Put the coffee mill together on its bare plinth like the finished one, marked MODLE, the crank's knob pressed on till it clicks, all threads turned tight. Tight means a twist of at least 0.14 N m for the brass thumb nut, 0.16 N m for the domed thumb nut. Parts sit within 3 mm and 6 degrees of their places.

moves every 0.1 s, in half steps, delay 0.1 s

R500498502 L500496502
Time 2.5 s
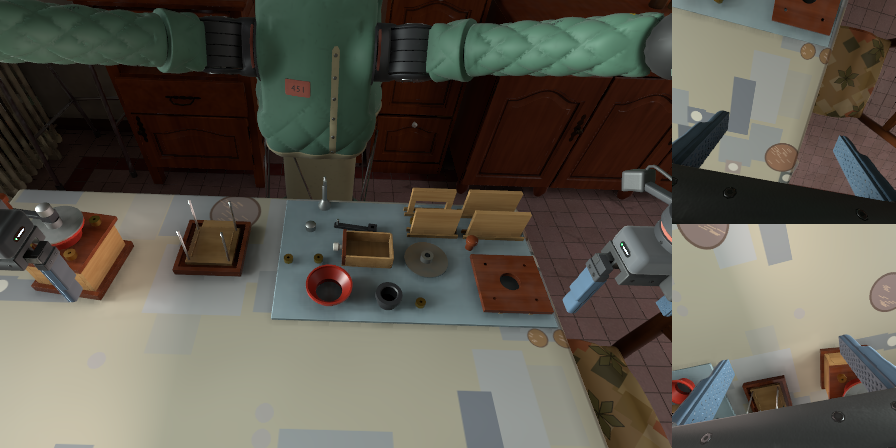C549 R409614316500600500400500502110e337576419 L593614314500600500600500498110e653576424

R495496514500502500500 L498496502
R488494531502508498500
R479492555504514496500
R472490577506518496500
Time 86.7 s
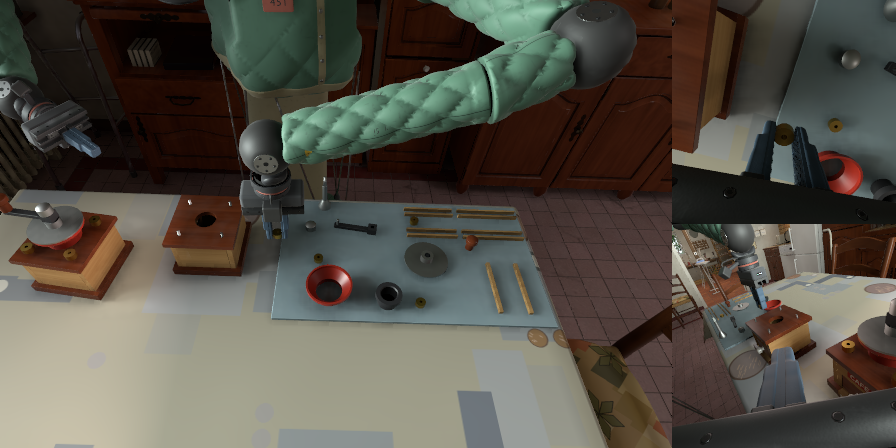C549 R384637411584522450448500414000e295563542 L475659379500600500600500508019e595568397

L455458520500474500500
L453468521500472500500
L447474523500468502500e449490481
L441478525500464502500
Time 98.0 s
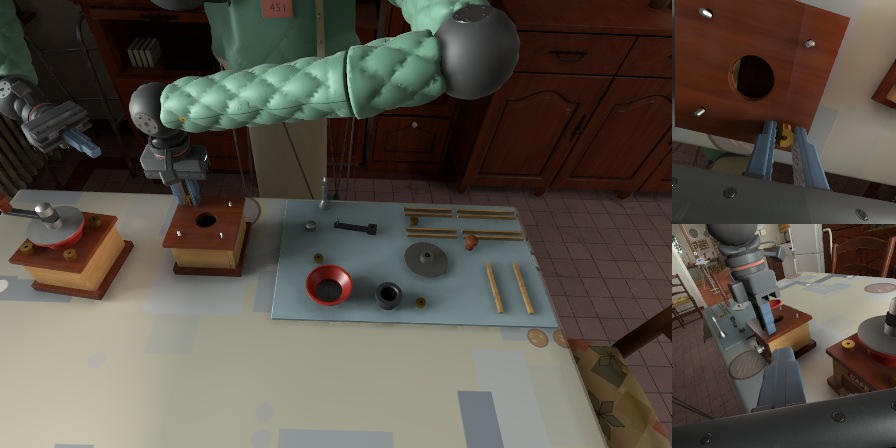C549 R384637411584522450448500414000e296564542 L429656397500600500400500510018e550566385

L500496502500608500500
L502496502500608500500e490498499
L502496502500610500500
L502496502500608500500
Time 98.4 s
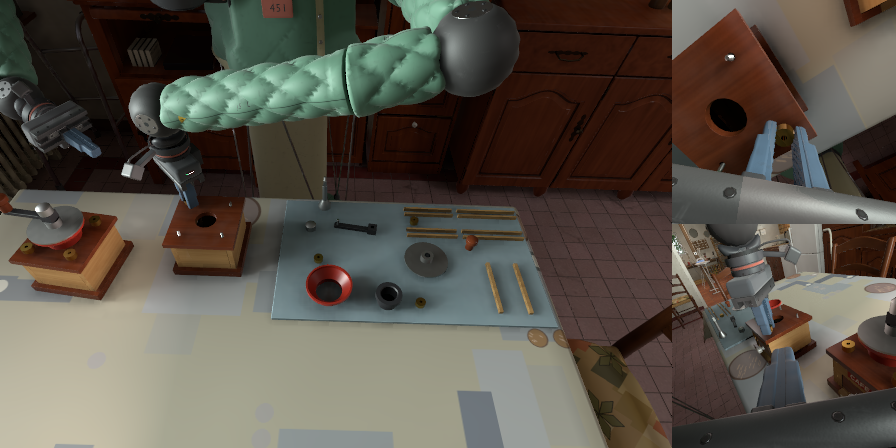C549 R384637411584522450448500414000e296564542 L429656397500600500440500580018e550565385

L502496502500602500500e490500499
L502496502500564500500
L500496502500522500500
hold
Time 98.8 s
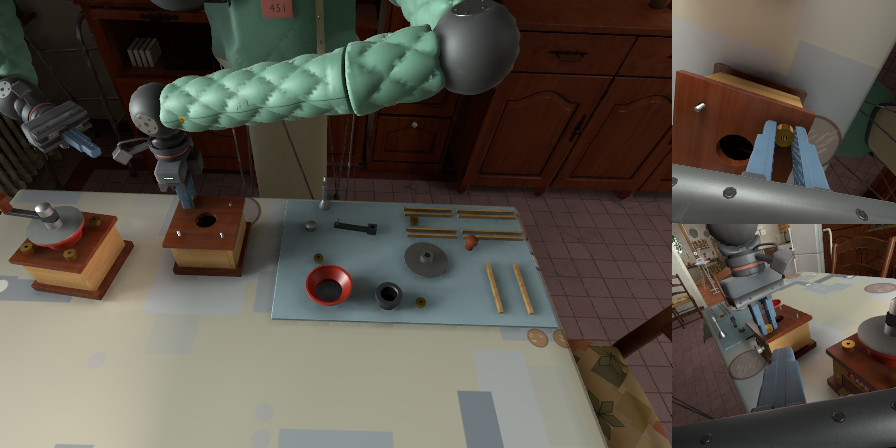C549 R384637411584522450448500414000e296564542 L429656397500600500494500600018e550564385

hold
L502496502500454500510
L502496502500408500500
L502496502500392500500e492504500
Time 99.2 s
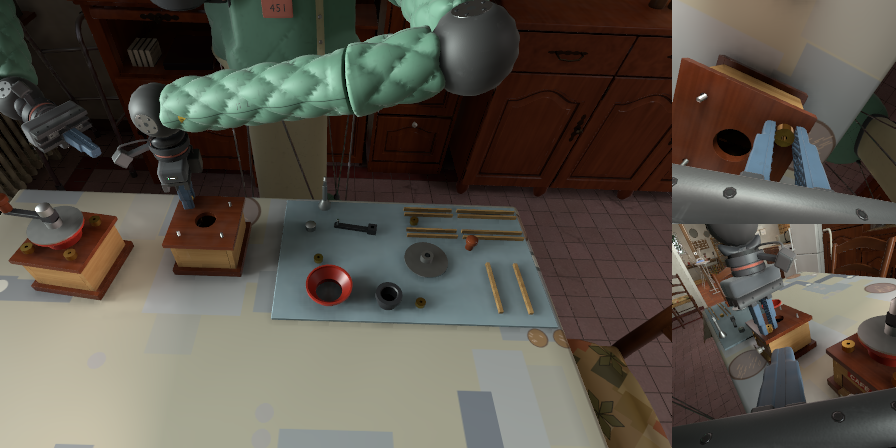C549 R384637411584522450448500414000e296564542 L429656396500600500472500596028e550564385

L502498502500390500500
L502498504498390500500
L502498504498390500500e496508498
L500498502500392500500e496506498
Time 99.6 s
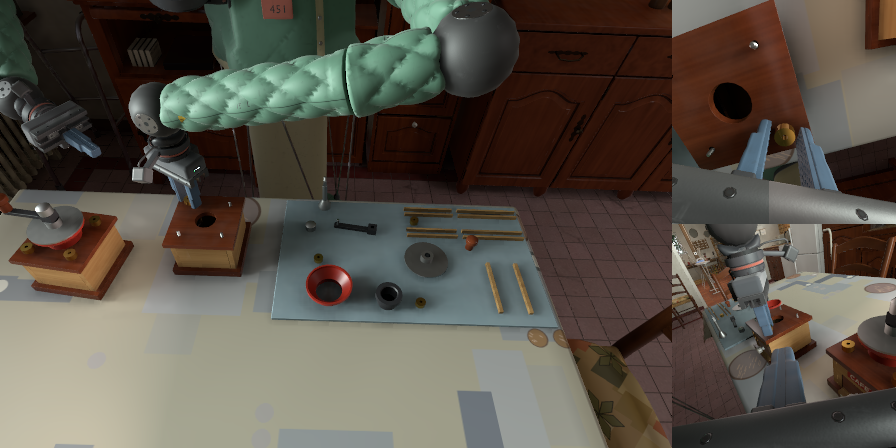C549 R384637411584522450448500414000e296565542 L429656397500600500410500544028e550565385

L502498502500392500500
L502498502500390500500e492504500
L502496502500390502500
L500496502500392500500
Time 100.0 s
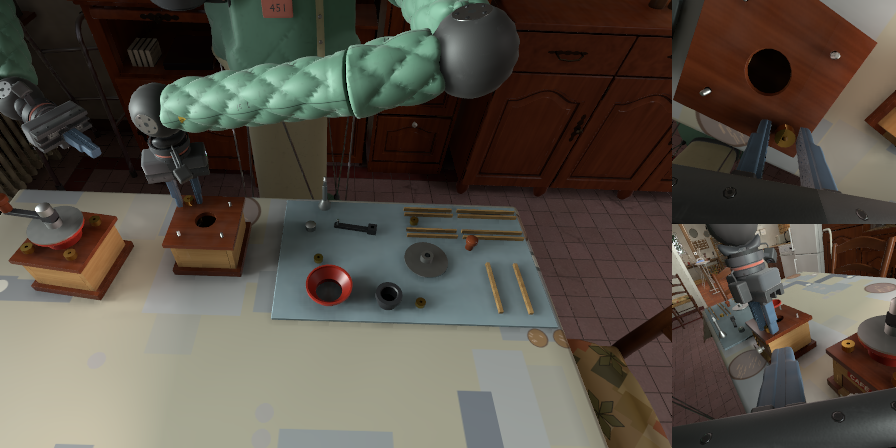C549 R384637411584522450448500414000e296564542 L429656396500600500407500464028e550565385

L502496502500390500500e490502499
L502498502500390500500
L502498502500390500500
L500496502500390500500
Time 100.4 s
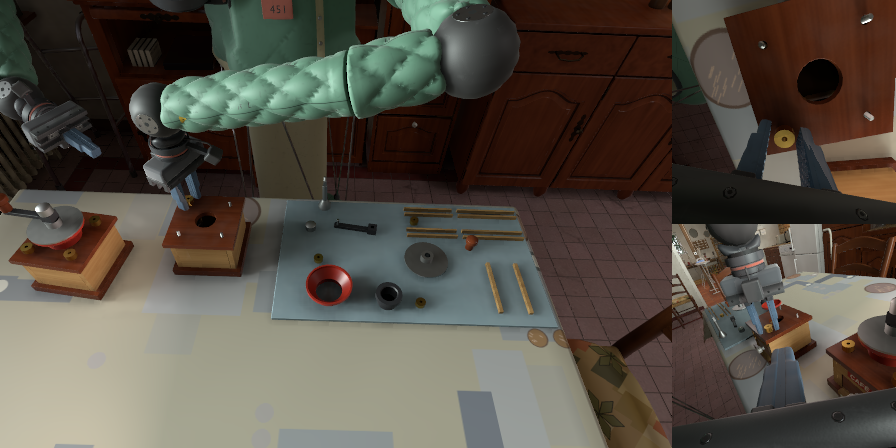C549 R384637411584522450448500414000e296565542 L429656397500600500464500407028e550566385

L500496502500390500500e494504498
L502498502500392500500
L502498504500392500500
L502500504500390500500e494508500
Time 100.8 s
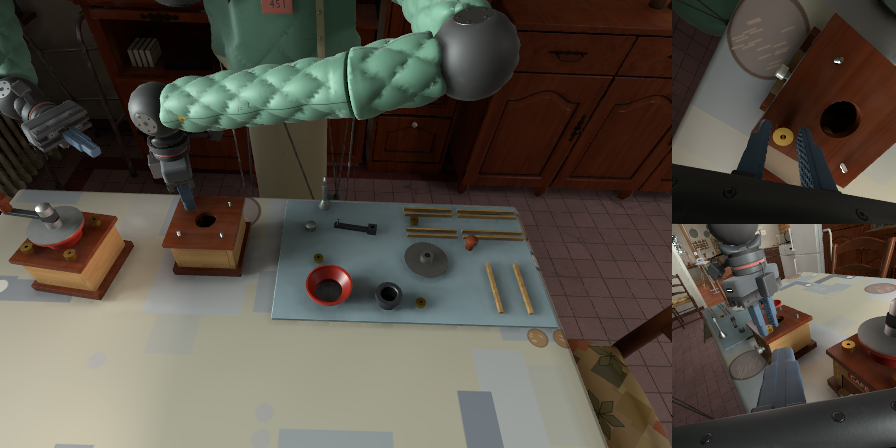C549 R384637412584522450448500414000e296563542 L429656397500600500544500410028e551566385

L502494502498390500500
L502496502500392500500
L502496502500390500500e492506500
L502498502500390500500
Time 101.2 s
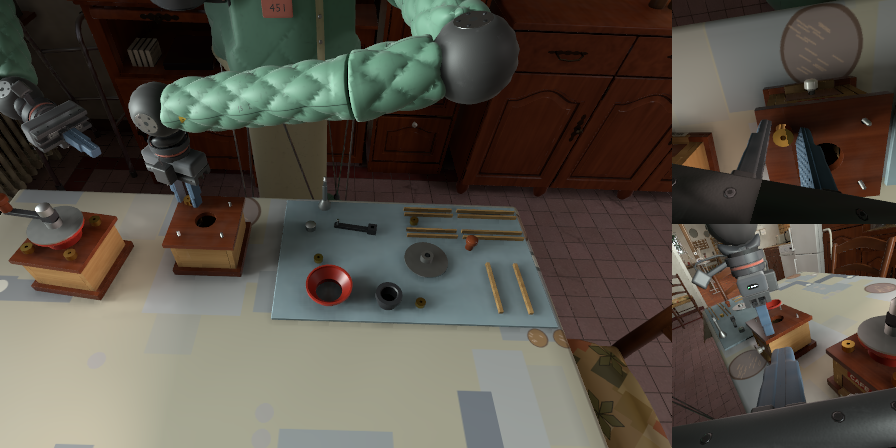C549 R384636411584522450448500414000e296564542 L430656397500600500596500472028e551568385

L500498504500390502500
L500496502500390502500
L502498502500392500500e492506498
L502498502500390500500
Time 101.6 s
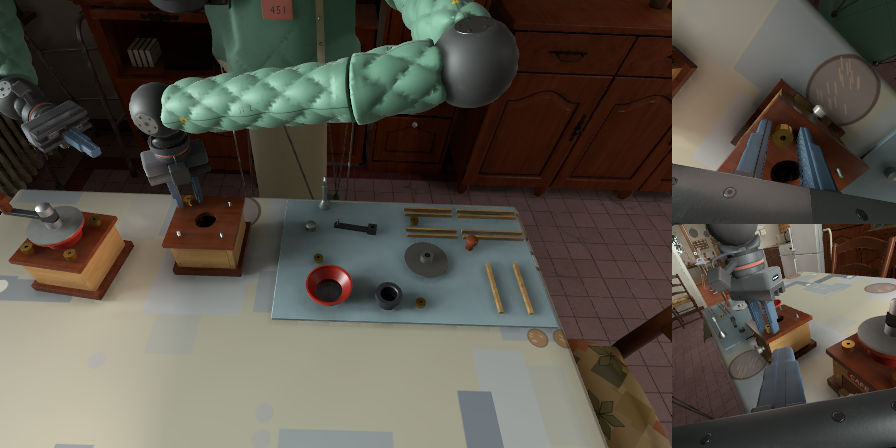C549 R384637411584522450448500414000e296565543 L429656397500600500585500552028e551569385

L500498502498398500500
L502500502500438500500e494508500
L502494502500478500500
hold
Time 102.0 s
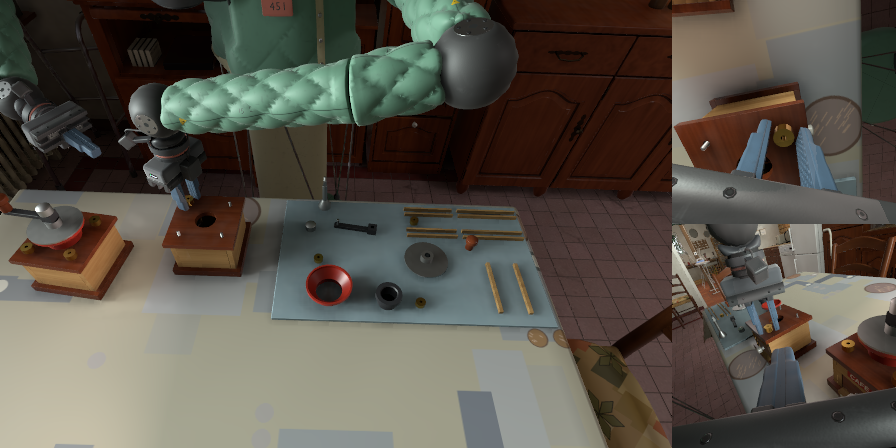C549 R384637411584522450448500414000e296564542 L429656396500600500542500591028e551570385

hold
L500498502500546500487
L500498502500592500500
L502498502500610500500e490498499
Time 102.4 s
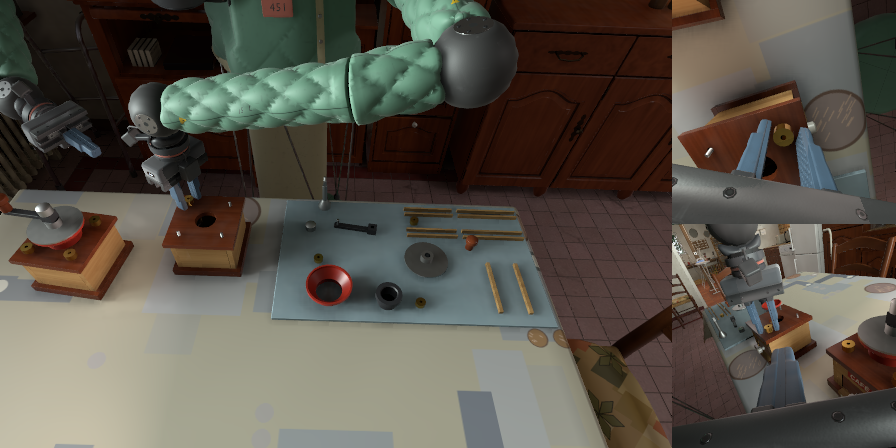C549 R384637411584522450448500414000e296564542 L429656397500600500561500579028e551569385

L502498502500610500500
L502498502500610500500e490496499
L502498502500608500500
L502498502500610500495
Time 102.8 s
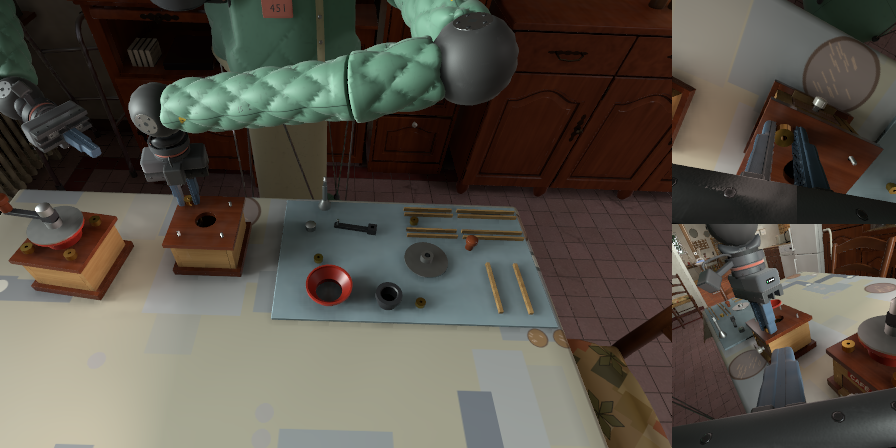C549 R384637411584522450448500414000e296564542 L429656397500600500600500508019e551568385

L502498502500610500500e490496499
L502498502500610500500
L502498502500610500500
L502498502500608500500e490498499
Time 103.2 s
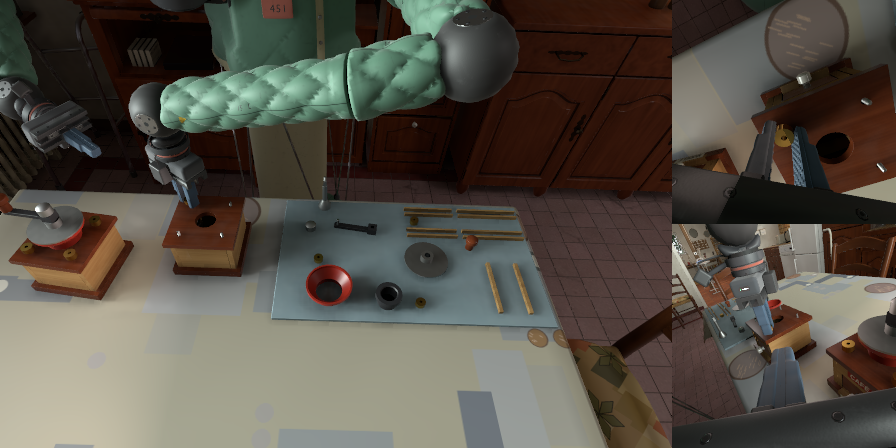C549 R384637411584522450448500414000e296564542 L429656397500600500573500432019e551567385

L502498502500608500500
L502498502500610500500
L502498502500608500500e490498499
L502498502500612500500
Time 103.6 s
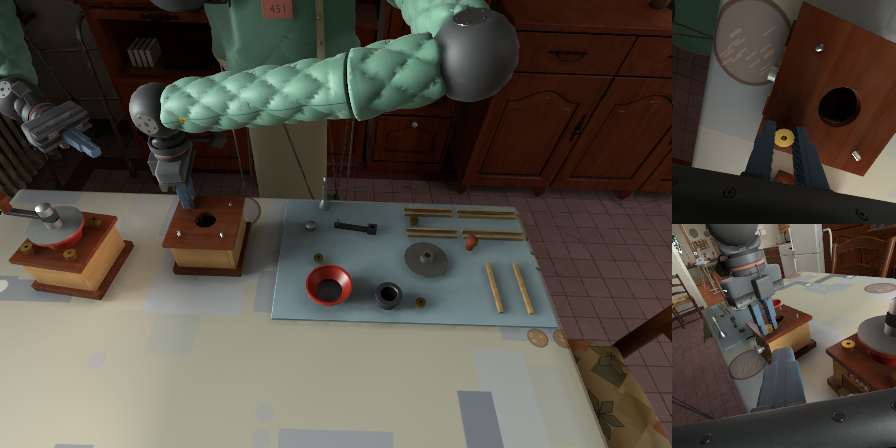C549 R384637411584522450448500414000e296564542 L429656397500600500499500400019e551567385

L502498502498610500500
L502498502498610500500e490500499
L502498502500608500500
L502498502500610500500
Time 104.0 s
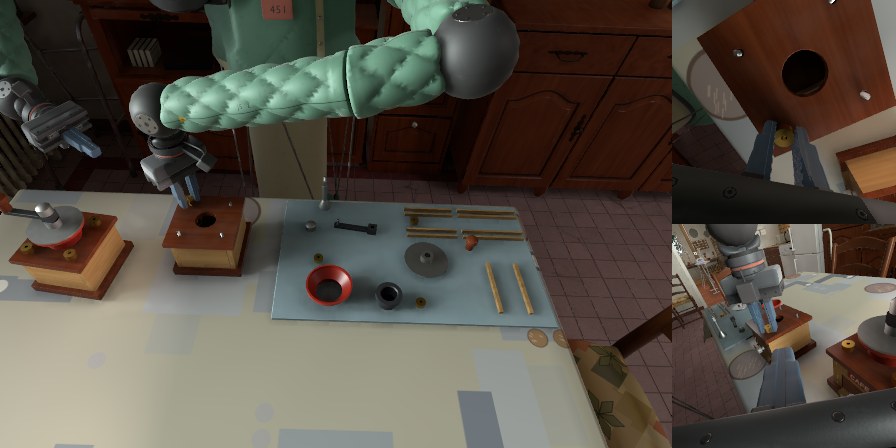C549 R384637411584522450448500414000e296565542 L429656397500600500426500432019e550566385

L502498502500612500500e492500498
L502498502500608500500
L502498502498608500500
L502496504498610500500
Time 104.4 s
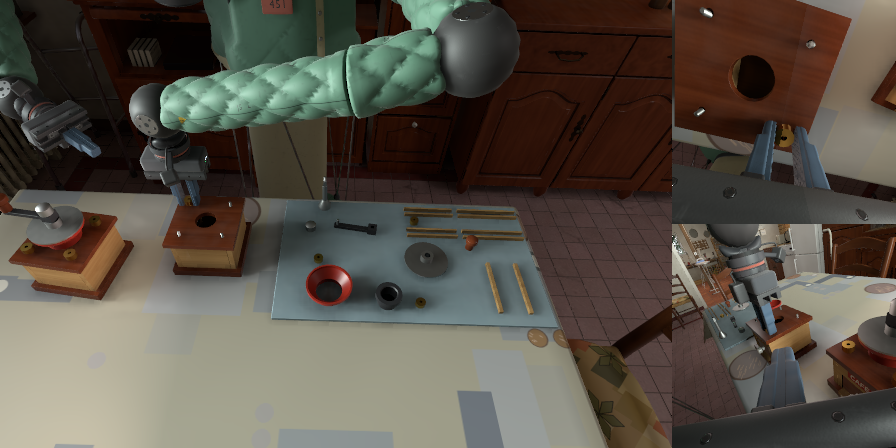C549 R384637412584522450448500414000e296563542 L429656396500600500400500509019e550565385

L502496504500610500500e492502500
L502496504500612500500
L500496502500610500500e492500500
L500496502500610500500
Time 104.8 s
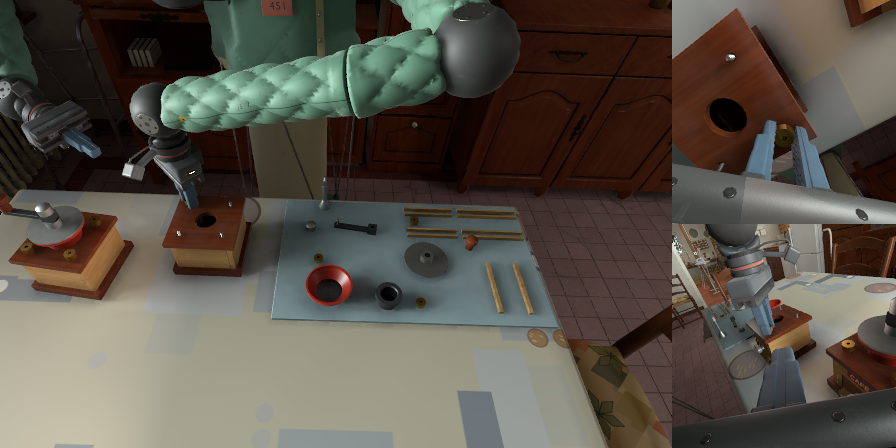C549 R384637411584522450448500414000e296564542 L429656397500600500439500580019e550565385

L502496502500604500500
L502496502500562500500e490500499
L502496502500522500500
hold
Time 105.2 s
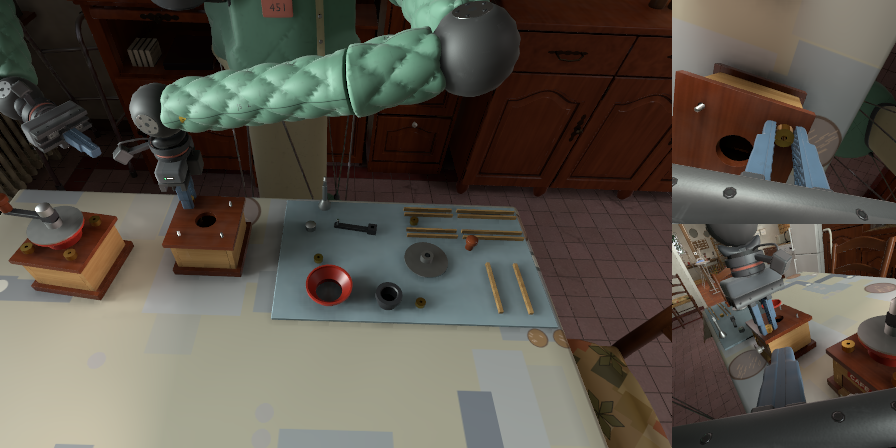C549 R384637411584522450448500414000e296564542 L429656397500600500495500600019e550565385

hold
L502496502500498500517
hold
hold
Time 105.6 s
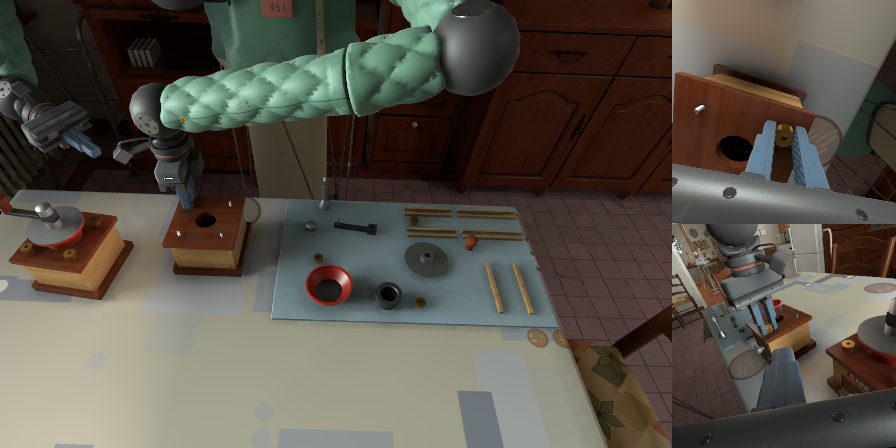C549 R384637411584522450448500414000e296564542 L429656397500600500495500600029e550564385

hold
L500496502
L504480502500498500500
L508464500500494500500
L516460499500484500500
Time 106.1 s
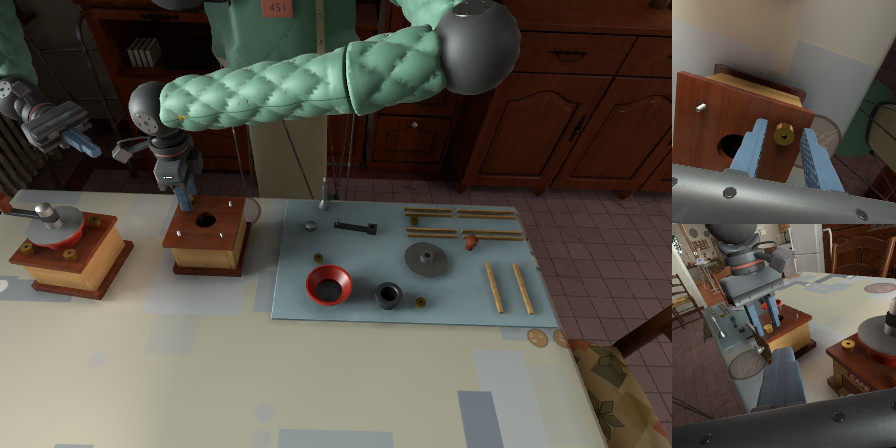C549 R384637411584522450448500414000e296564542 L430654397500600500494500600036e550563385

L522464497500476500500
L528472494498470500500
L532482492500466500500
L540488492500458500500e532492506
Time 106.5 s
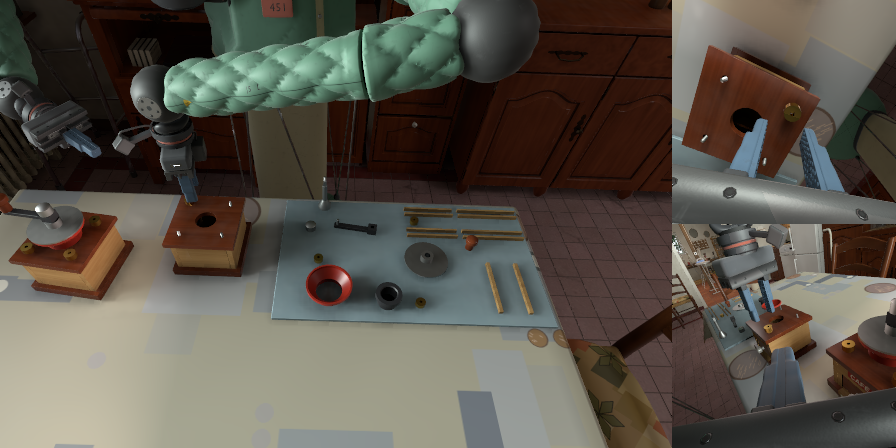C549 R384637411584522450448500414000e296564542 L434647395500600500478500597036e556559386

L545494490500454500500e532488508
L551500489500446500500
L557506487500440500500
L563508485500432500500
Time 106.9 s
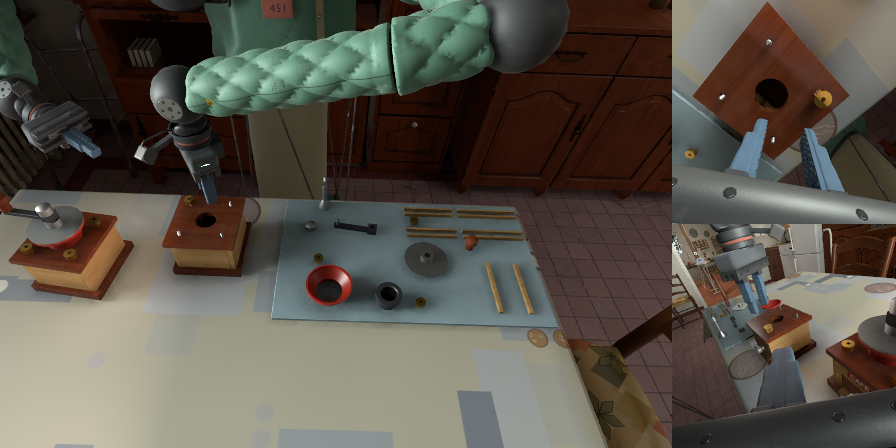C549 R384637411584522450448500414000e296564542 L443646393500600500445500584036e565557388

L569514484500426500500
L571516484500426500500e553506515
L567516484500428500500e553500517
L567514484500426500500
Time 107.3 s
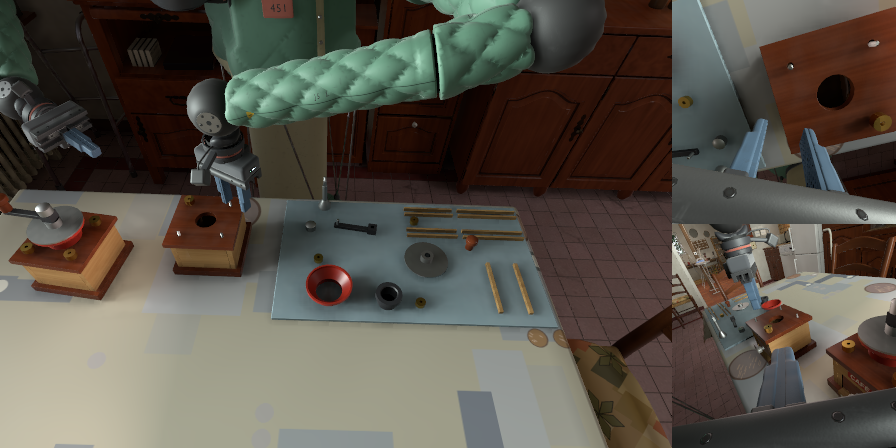C549 R384636411584522450448500414000e296564542 L458650389500600500410500544036e579558392

L571516484500424500500
L569514484500426500500
L569516484500426500500e549510521
L567516484500428498500e547506521
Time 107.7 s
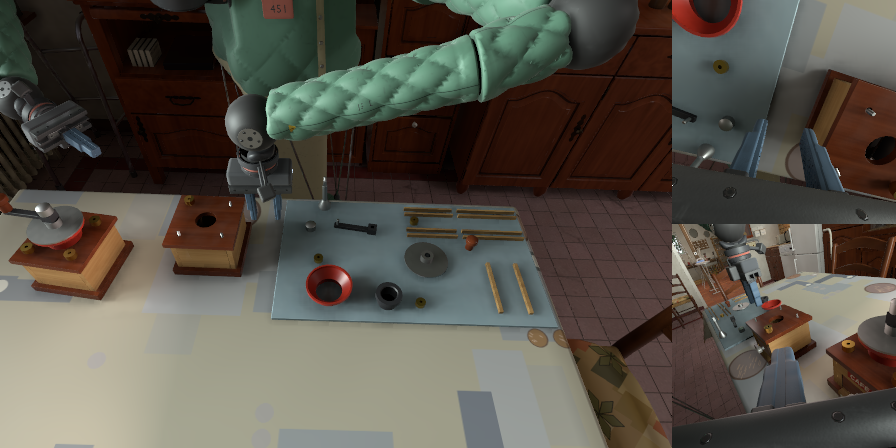C549 R384637411584522450448500414000e296564542 L473653385499600500401499489036e592560397

L565516485500430498500e547510523
L557518487500438500500e539516520
L551518487500446500500e535516518
L543522490500454500500e527516513
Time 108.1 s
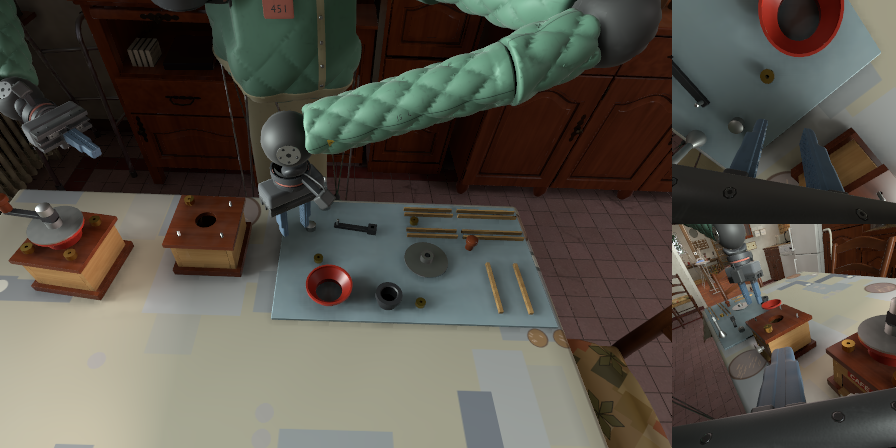C549 R384637411584522450448500414000e296565542 L486658381500600500420500441036e604562402

L536528494500460500500
L530532494498468500500
L524540495498474500500
L516538499500484500500
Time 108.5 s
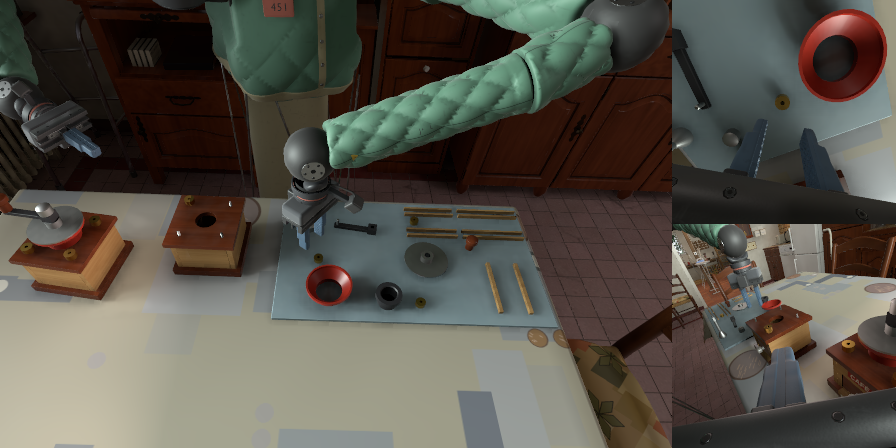C549 R384637411584522450448500414000e296564542 L494664379500600500441500419036e610566406

L508528500500492500500
L502514502
hold
hold
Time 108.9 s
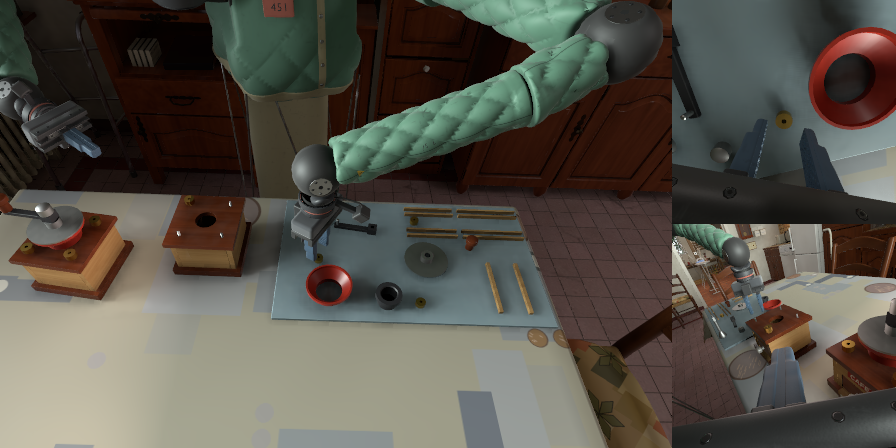C549 R384637411584522450448500414000e296564542 L496671378500600500449500414036e611570406

L502496502
L502500502
L504516502
L504532500
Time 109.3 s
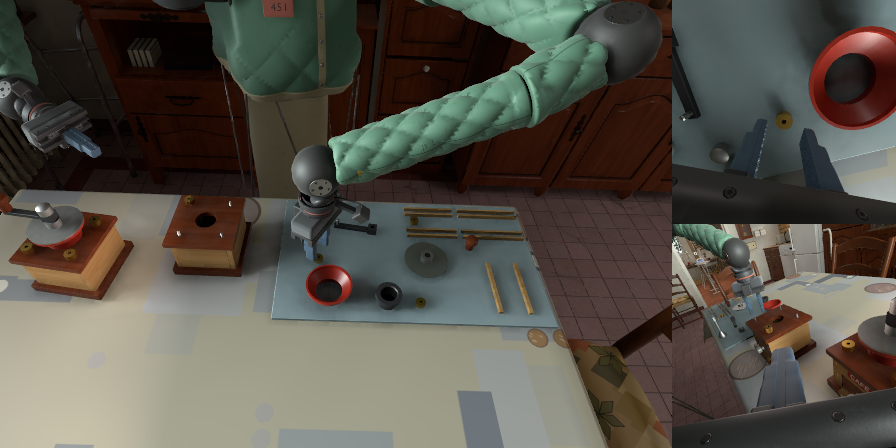C549 R384637411584522450448500414000e296564542 L496672378500600500448500414036e611570406

L504534500e490520493
L502528502
L502514502
hold
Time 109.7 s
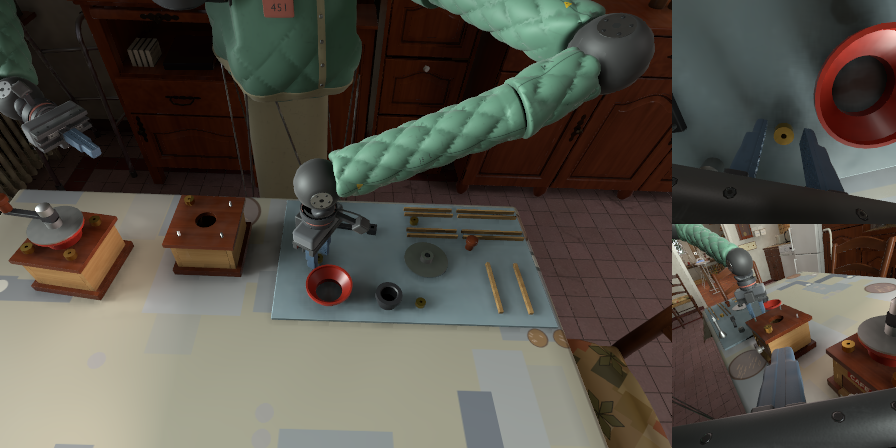C549 R384637411584522450448500414000e296564542 L497679378500600500448500414036e610574405

hold
hold
L500498502500500500473
hold
hold
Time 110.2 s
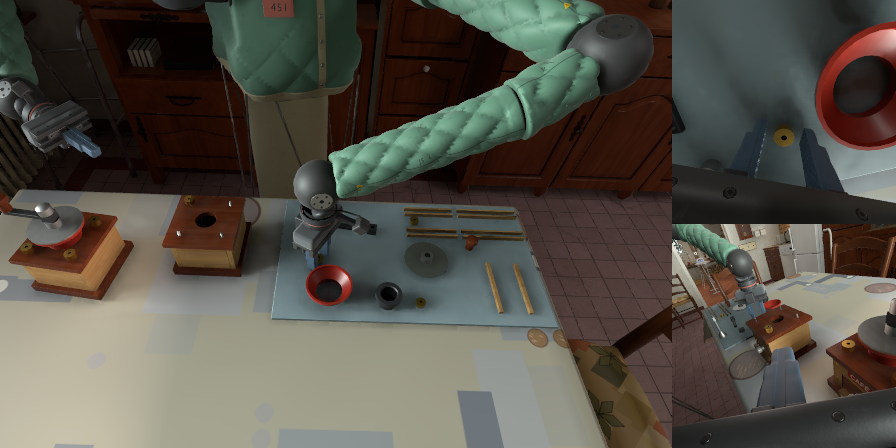C549 R384637411584522450448500414000e296564542 L497679378500600500448500414027e610575405

L502496502
hold
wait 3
L496490504500492500500
L490480505500480500500
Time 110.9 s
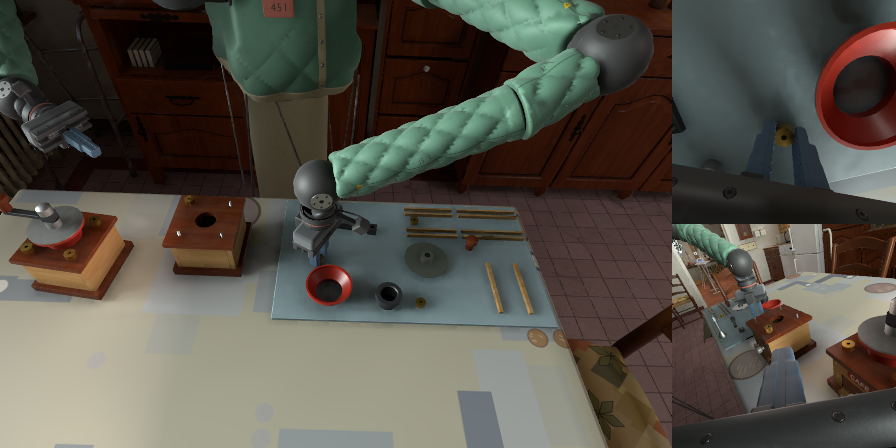C549 R384637411584522450448500414000e296564542 L497679378500600500449500414019e610575405

L481474509500462500500
L473470515500444500500e481498489
L467466516500432500500e473496485
L461462516500424500500e475500485
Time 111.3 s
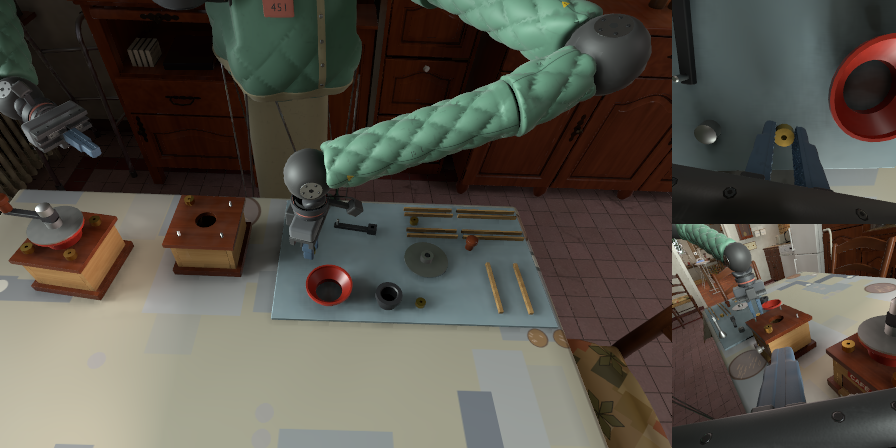C549 R384637411584522450448500414000e296564542 L492673380500600500480500402019e608574404

L461462518500422500500e475502485
L463462518500424500500e473500485
L463462518500424500500e473500485
L461464518500424500500e467500482
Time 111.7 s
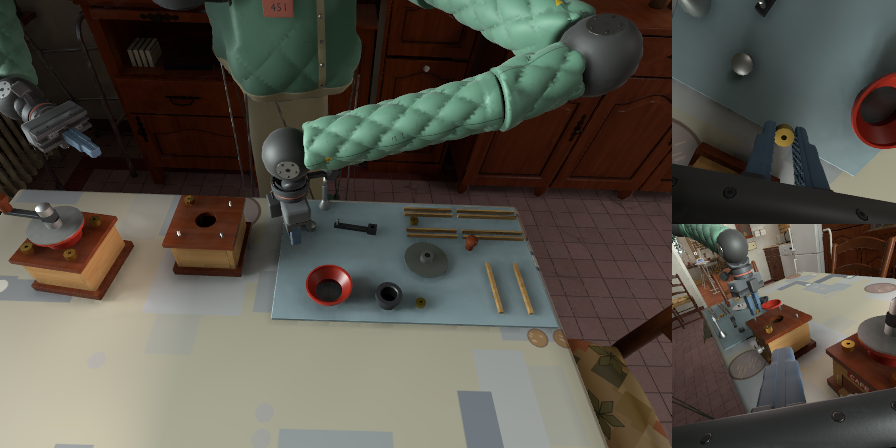C549 R384637411584522450448500414000e296564542 L483665383500600500538500407019e603573401

L461464518500424502500e469498484
L461462516500422502500e467498484
L463464518500424500500e469500484
L463460518500424500500e467496484
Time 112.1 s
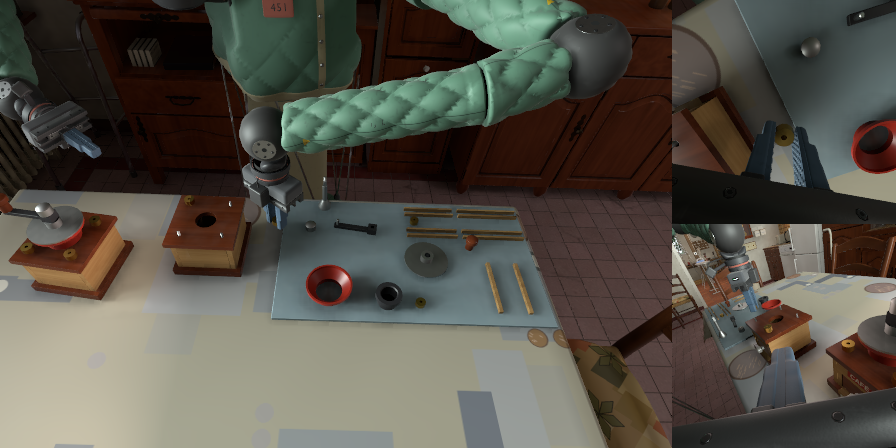C549 R384637411584522450448500414000e296564542 L474658387500600500583500444019e597572398

L463462518500424500500e467496484
L463462516500424500500e463492484
L463464518500422500500e461490484
L461462518500422502500e463490486
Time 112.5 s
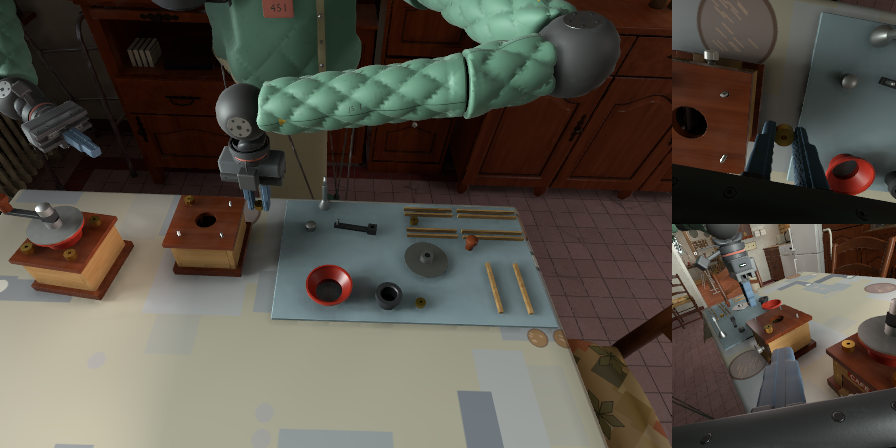C549 R384637411584522450448500414000e296564542 L466650390500600500600500499019e590570395

L463466516500426502500
L465468516500428500500
L467472514500434500500
L471484514500440500500
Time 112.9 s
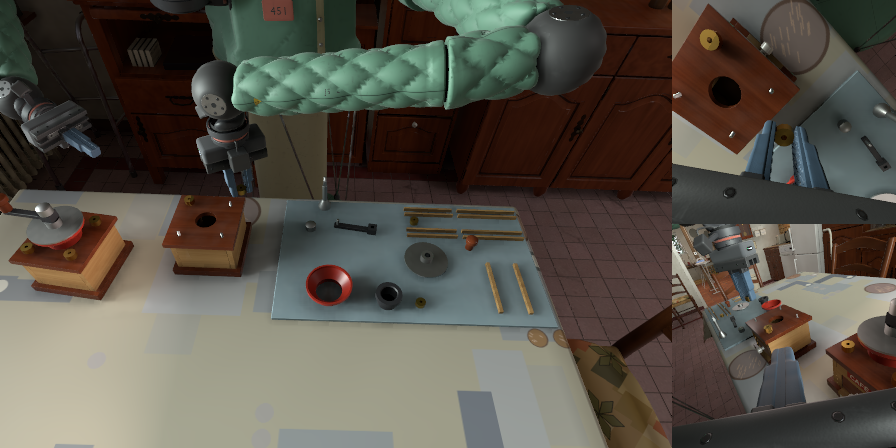C549 R384636411584522450448500414000e296565543 L457643393500600500585500552019e583568392

L475490513500448500500
L479496511500456500500
L483506509500464502500
L488516507498470502500
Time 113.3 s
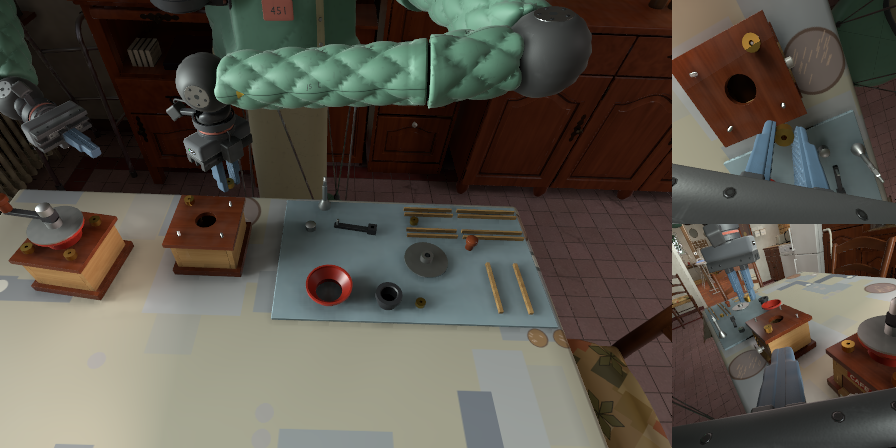C549 R384637411584522450448500414000e296565543 L452642395500600500561500580019e577567390

L492522506498482500500e480510493
L496522506500492500500e484508495
L500512504e490508495
L502504502500498500500
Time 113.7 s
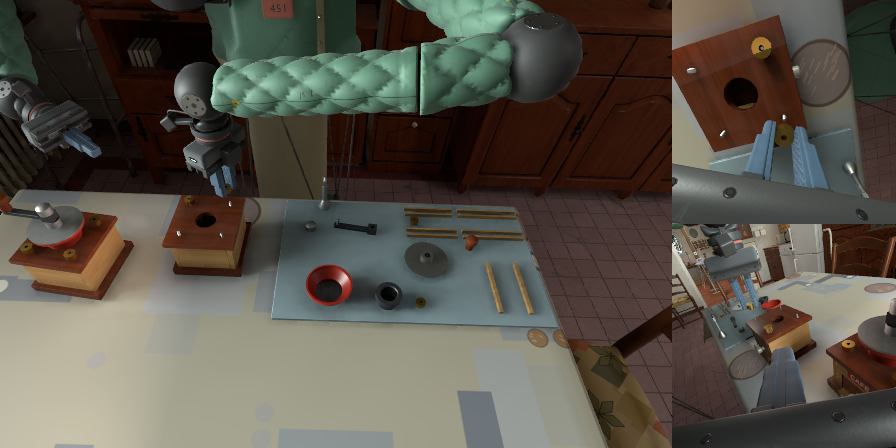C549 R384637411584522450448500414000e296564542 L450647396500600500551500586019e574569389

hold
hold
L502506502
L502518504
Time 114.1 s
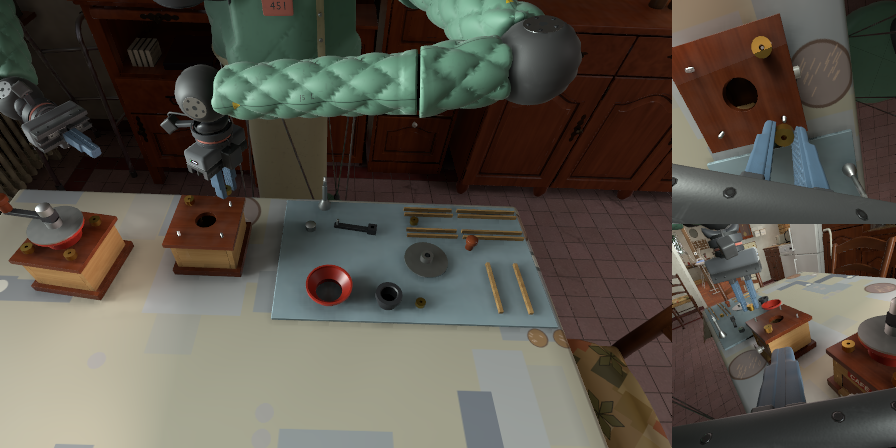C549 R384637411584522450448500414000e296564542 L450647396500600500550500587019e574570389

L502524504
L502524502
L502522502
L502518502
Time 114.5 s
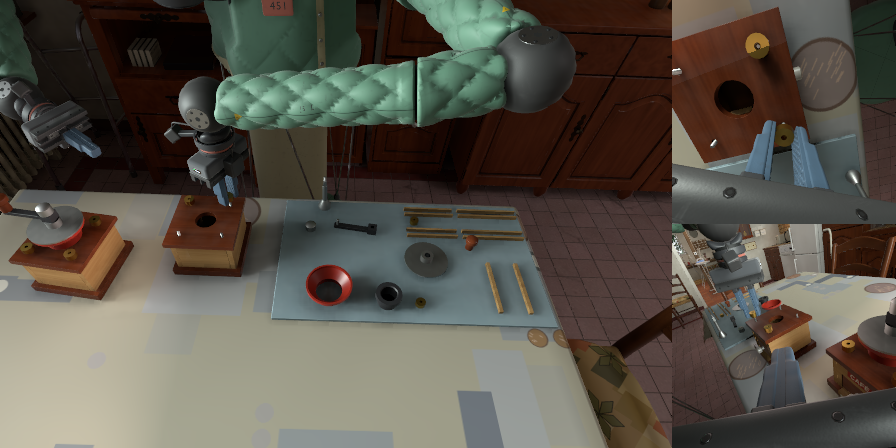C549 R384637411584522450448500414000e296564542 L450653396500600500550500587019e574573389

L502510502
hold
hold
L502498502500546500500
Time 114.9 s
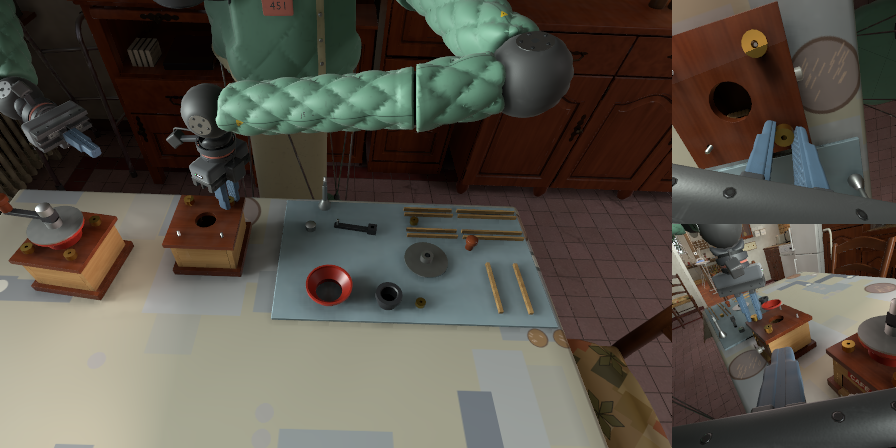C549 R384637411584522450448500414000e296564542 L450655396500600500550500587019e574575389

L502498502500590500500e492488496
L502498502500604500500
L502498502500604500500
L502498502498608500500e492486498
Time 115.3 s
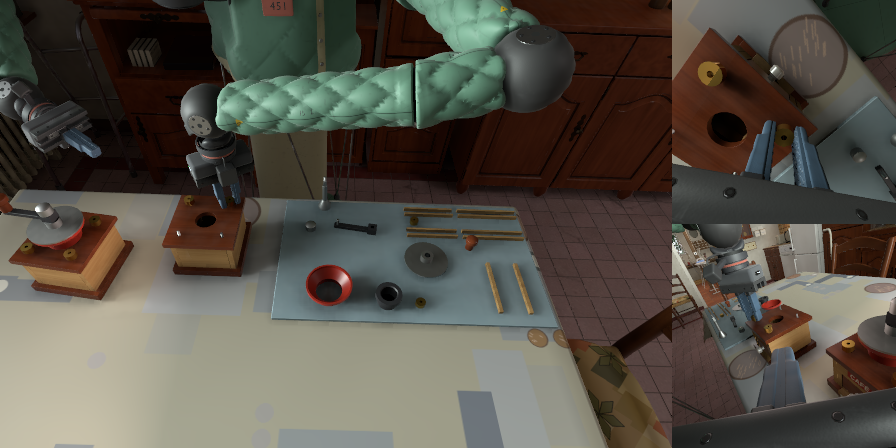C549 R384637411584522450448500414000e296564542 L450655396500600500592500540019e573573389

L502498502498608500500
L502498502500608500500
L502498502500608500500e490492499
L502498502500608500500
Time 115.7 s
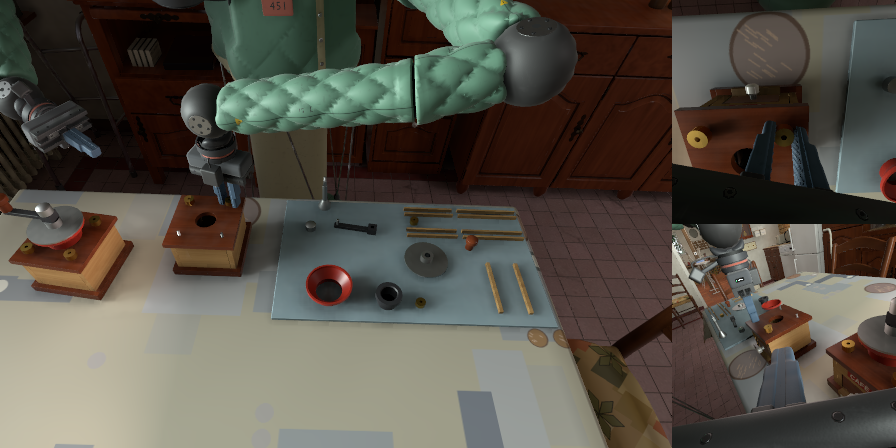C549 R384637411584522450448500414000e296564542 L450655396500600500592500461019e573571389

L502498502500604500500e492490498
L502498502498608500500
L500498502500606500500
L500498504500608500500
